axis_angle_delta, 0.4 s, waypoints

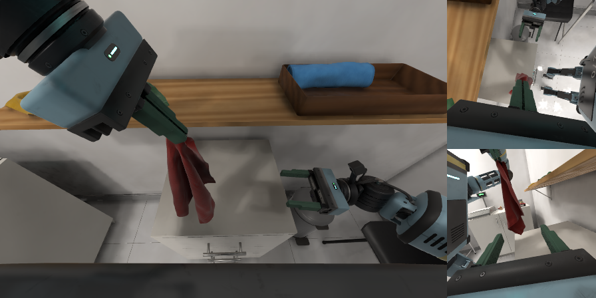R 373 -173 954, 7 100 1, 100 -7 0, 77. L 345 67 1177, 15 -43 -89, -99 0 -17, 2. Base. Head 0 49. Camera 186 0 1322, 66 0 -75, 0 -100 0

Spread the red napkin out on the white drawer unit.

right position: 0.0 0.0 0.0
left gripper: 0.2
base: 0.0 0.0 0.0
head: 0.0 -0.1
